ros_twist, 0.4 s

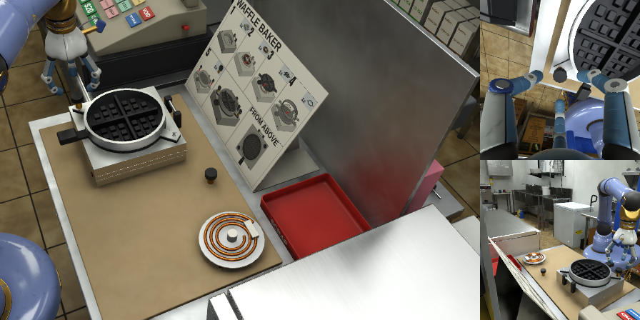R 393 369 164, 0 -1 -100, -21 -98 1, 62, tips 0 -39 146, 34 19 146, -34 19 146. Base. Camera 256 -578 938, 37 56 -74, 88 -46 8

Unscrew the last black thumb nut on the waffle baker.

twist: {linear: {x: -0.001, y: 0.000, z: -0.050}, angular: {x: 0.02, y: 0.01, z: 0.00}}
gripper: {position: 0.043}
thumb: {thumb_x: 0.000, thumb_y: 0.018, thumb_z: 0.000}
index: {index_x: -0.019, index_y: -0.010, index_z: -0.001}
middle: {middle_x: 0.019, middle_y: -0.010, middle_z: -0.001}
cmd_vel: {linear: {x: 0.000, y: 0.000}, angular: {z: 0.000}}
